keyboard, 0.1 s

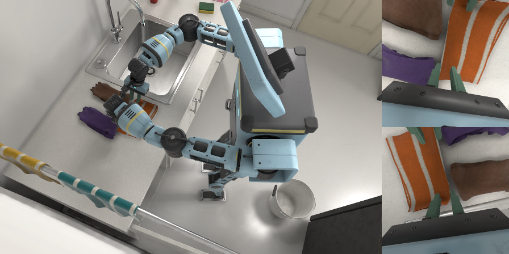R -191 1209 721, -16 97 -18, -92 -7 39, 24. L -241 1212 598, -1 99 15, 92 7 -39, 24. Base. Camera 2173, 7 90 43, 100 -7 0

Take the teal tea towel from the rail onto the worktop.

R> d3 r16 s1 j1 L> d3 r15 s1 j1
